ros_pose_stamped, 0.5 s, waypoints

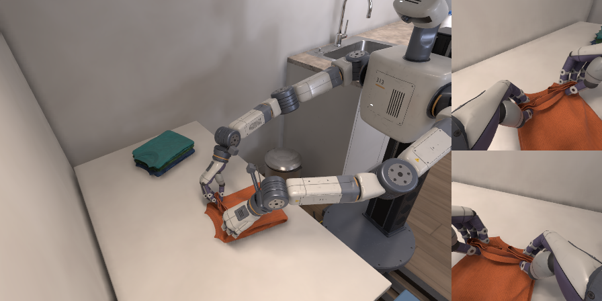R 796 -45 831, -6 42 -90, 100 -2 -8, 1, tips 16 38 124, 21 54 125, 4 54 125, -13 49 122, -28 51 110. L 785 68 828, -8 -42 -90, -100 2 8, 0, tips 15 -42 123, 20 -57 125, 4 -57 125, -13 -53 121, -28 -55 110. Base. Camera 995 636 1567, -27 -76 -59, -92 39 -8
right_pose: {position: {x: 0.7959, y: -0.0454, z: 0.8313}, orientation: {x: -0.702, y: -0.677, z: -0.127, w: 0.178}}
right_gripper: {position: 0.0013}
right_thumb: {thumb_x: 0.0157, thumb_y: 0.0379, thumb_z: 0.1239}
right_index: {index_x: 0.0208, index_y: 0.0543, index_z: 0.1250}
right_middle: {middle_x: 0.0043, middle_y: 0.0540, middle_z: 0.1253}
right_ring: {ring_x: -0.0131, ring_y: 0.0491, ring_z: 0.1222}
right_little: {little_x: -0.0280, little_y: 0.0506, little_z: 0.1096}
left_pose: {position: {x: 0.7846, y: 0.0679, z: 0.8285}, orientation: {x: 0.688, y: -0.691, z: 0.124, w: 0.184}}
left_gripper: {position: 0.0003}
left_thumb: {thumb_x: 0.0152, thumb_y: -0.0415, thumb_z: 0.1231}
left_index: {index_x: 0.0204, index_y: -0.0568, index_z: 0.1252}
left_middle: {middle_x: 0.0038, middle_y: -0.0569, middle_z: 0.1246}
left_ring: {ring_x: -0.0129, ring_y: -0.0526, ring_z: 0.1215}
left_little: {little_x: -0.0279, little_y: -0.0545, little_z: 0.1095}
base: {forward: 0.0000, left: 0.0000, turn_left: 0.000}

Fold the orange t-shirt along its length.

right_pose: {position: {x: 0.7992, y: -0.0454, z: 0.8304}, orientation: {x: -0.700, y: -0.680, z: -0.139, w: 0.171}}
right_gripper: {position: 0.0000}
right_thumb: {thumb_x: 0.0169, thumb_y: 0.0538, thumb_z: 0.1179}
right_index: {index_x: 0.0202, index_y: 0.0455, index_z: 0.1215}
right_middle: {middle_x: 0.0047, middle_y: 0.0501, middle_z: 0.1236}
right_ring: {ring_x: -0.0129, ring_y: 0.0484, ring_z: 0.1220}
left_pose: {position: {x: 0.7881, y: 0.0674, z: 0.8274}, orientation: {x: 0.686, y: -0.693, z: 0.134, w: 0.175}}
left_gripper: {position: 0.0000}
left_thumb: {thumb_x: 0.0168, thumb_y: -0.0540, thumb_z: 0.1183}
left_index: {index_x: 0.0200, index_y: -0.0478, index_z: 0.1220}
left_middle: {middle_x: 0.0042, middle_y: -0.0542, middle_z: 0.1236}
left_ring: {ring_x: -0.0128, ring_y: -0.0528, ring_z: 0.1212}
left_little: {little_x: -0.0278, little_y: -0.0545, little_z: 0.1095}
base: {forward: 0.0000, left: -0.0002, turn_left: 0.001}
